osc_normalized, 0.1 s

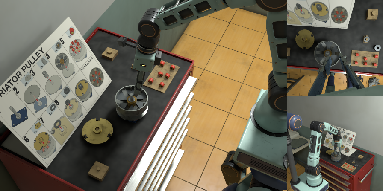R 480 91 116, 13 5 -99, 34 -94 0, 32. Base. Camera 89 809 1085, 29 -55 -78, -89 -46 0

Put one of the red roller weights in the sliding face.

[-0.010, -0.041, -0.017, 0.018, -0.032, 0.097, 0.54, 0.000, 0.000, 0.000]
